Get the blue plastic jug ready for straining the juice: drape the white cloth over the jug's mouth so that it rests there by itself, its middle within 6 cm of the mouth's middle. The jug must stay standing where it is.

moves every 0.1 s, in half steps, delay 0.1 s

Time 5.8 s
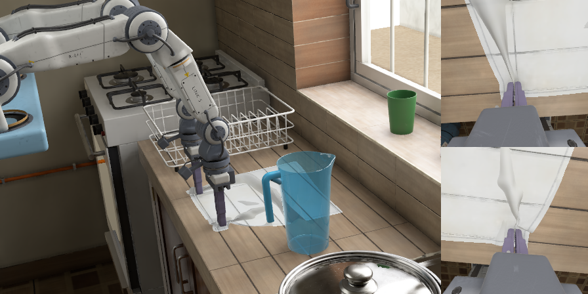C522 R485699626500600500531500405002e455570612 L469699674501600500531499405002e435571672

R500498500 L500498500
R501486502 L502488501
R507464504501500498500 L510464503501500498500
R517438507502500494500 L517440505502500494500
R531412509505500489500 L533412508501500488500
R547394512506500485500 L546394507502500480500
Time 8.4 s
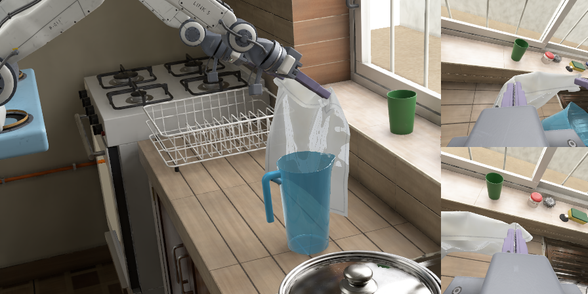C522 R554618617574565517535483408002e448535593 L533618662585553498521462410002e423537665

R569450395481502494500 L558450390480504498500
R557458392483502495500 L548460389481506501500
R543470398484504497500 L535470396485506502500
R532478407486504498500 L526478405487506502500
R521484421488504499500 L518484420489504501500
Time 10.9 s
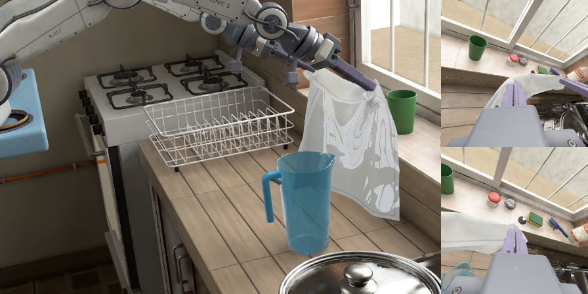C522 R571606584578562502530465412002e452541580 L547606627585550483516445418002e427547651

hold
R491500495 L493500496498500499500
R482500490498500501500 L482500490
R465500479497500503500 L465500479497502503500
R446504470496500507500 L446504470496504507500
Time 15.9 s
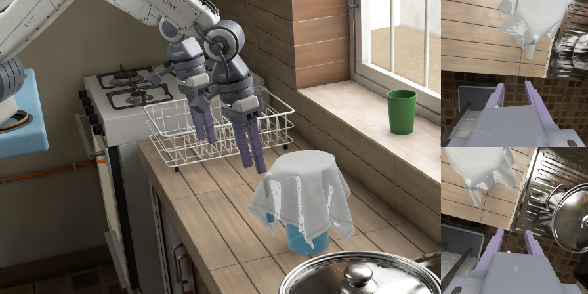C522 R507628548514599497548491413040e438524564 L483628591513599492547486413040e415539631

R487470494 L487470494
hold
R496494499 L498494499
R498498499
hold
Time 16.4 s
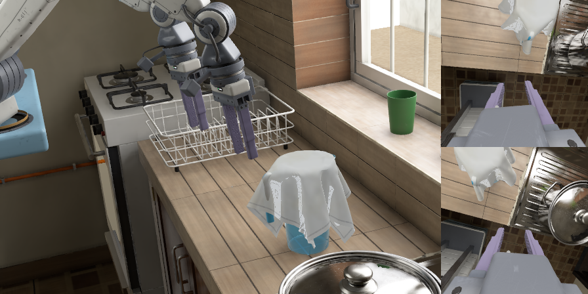C522 R504621547514599497548491413040e434520564 L480621590513599492547487413040e412535631

hold
hold
hold
hold
hold
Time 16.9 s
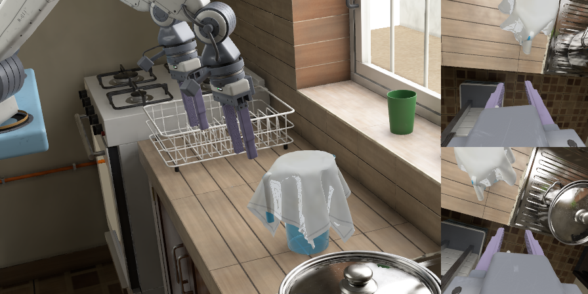C522 R504621547514599497548491413040e434520564 L480621590513599492547487413040e412535631

hold
hold
hold
hold
hold
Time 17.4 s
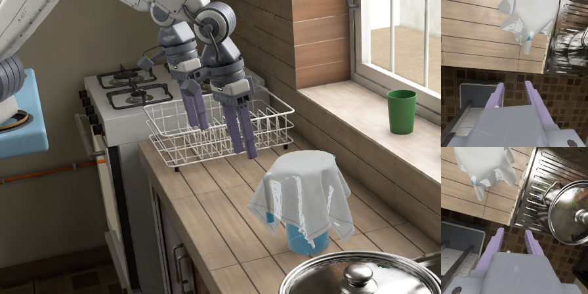C522 R504621547514599497548491413040e434520564 L480621590513599492547487413040e412535631

done
